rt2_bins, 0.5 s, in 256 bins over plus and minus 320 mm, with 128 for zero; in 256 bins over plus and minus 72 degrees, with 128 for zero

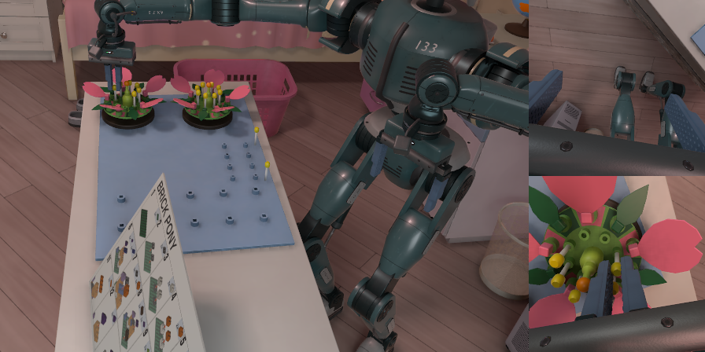R 517 -575 99, 0 0 -100, 74 -67 0, 11. L 409 252 257, 0 0 -100, 0 -100 0, 110. Base. Camera 1157 624 858, -57 -55 -61, -74 66 10

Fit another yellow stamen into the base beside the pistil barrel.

0 128 128 128 128 128 128 195 128 128 128 128 128 128 0 128 128 128
